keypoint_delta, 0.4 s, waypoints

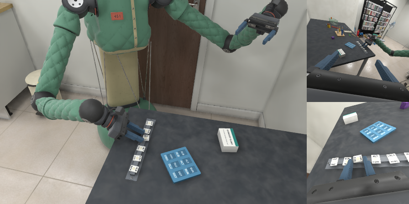R -46 675 601, 83 56 -6, -7 0 -100, 31. L 403 405 902, -67 30 -68, -71 -1 70, 110. Camera 704, 0 64 76, 100 0 0

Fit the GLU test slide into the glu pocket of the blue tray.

R507501500501499499501499499 L500500500500500500500500500
